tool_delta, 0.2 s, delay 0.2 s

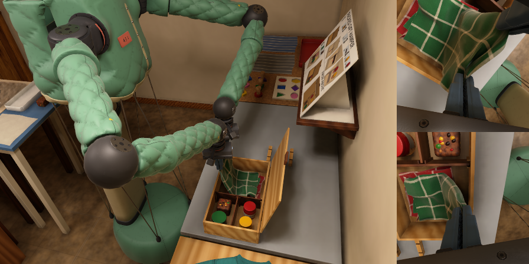R -6 954 890, 4 99 10, -100 3 7, 3. L 20 958 980, -4 99 -11, -99 -5 -10, 3. Base. Camera 1129, -6 65 76, 100 10 0

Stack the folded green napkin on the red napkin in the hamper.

R498524518499500500502 L490521518500500500499 B500500500
